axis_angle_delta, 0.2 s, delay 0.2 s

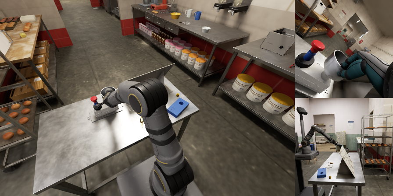R 609 76 982, 36 -4 -93, 92 -16 36, 0, tips 12 31 105, 20 43 106, 5 45 105. Base. Head -28 46. Camera 10 121 1551, 61 -33 -72, -47 -88 0

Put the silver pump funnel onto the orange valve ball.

position: -0.3 -0.2 2.5; rotation: 0.37 0.87 -0.32 0.8; gripper: 1.0; thumb: 0.0 -0.5 -0.1; index: 0.0 0.9 -0.1; middle: -0.1 0.7 0.0
base: 0.0 0.0 0.0
